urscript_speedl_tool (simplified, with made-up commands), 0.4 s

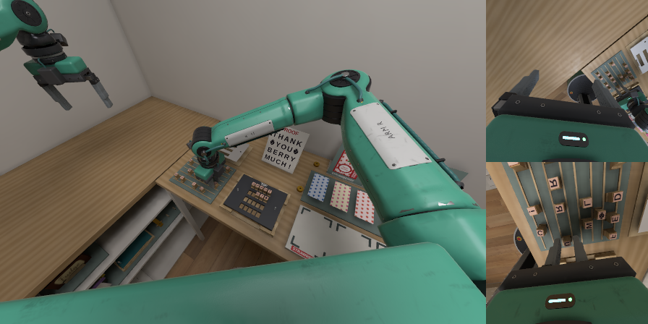R -109 530 350, 1 100 0, 50 0 87, 25. L -477 264 458, 0 100 0, 99 0 12, 110. Camera 562, 0 76 65, 100 0 0

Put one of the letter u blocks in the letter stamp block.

right: speedl(in_tool([0.001, -0.001, 0.014, 0.00, 0.00, 0.00]), a=5)
right: rq_move(197)
left: speedl(in_tool([0.000, 0.000, 0.000, 0.00, 0.00, 0.00]), a=5)
left: rq_move(0)
